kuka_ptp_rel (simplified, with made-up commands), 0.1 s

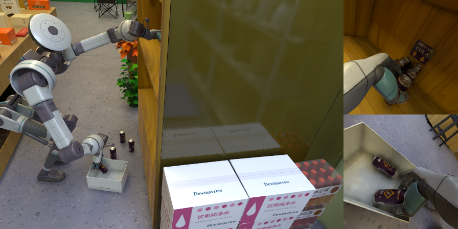R joints 71 27 -91 90 -137 89 -1, 405 -73 131, -11 28 -95, -32 -92 -23, 49, tips 22 23 153, 30 93 155, 5 93 154. L joints 149 23 -78 89 41 -88 140, 969 -16 1167, 75 -44 -49, -52 -86 -1, 63, tips 22 -16 153, 30 -100 155, 6 -99 154. Torso joints 170. Base. Camera 804 -1531 1657, 11 82 -56, 99 -8 7

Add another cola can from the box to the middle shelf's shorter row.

R: PTP_REL {A1 0.45, A2 0.79, A3 0.29, A4 2.35, A5 0.42, A6 1.45, A7 0.72}
R: GRIP(34.2)
L: PTP_REL {A1 0.36, A2 0.93, A3 0.55, A4 1.65, A5 0.93, A6 -0.97, A7 -0.01}
L: GRIP(63.1)
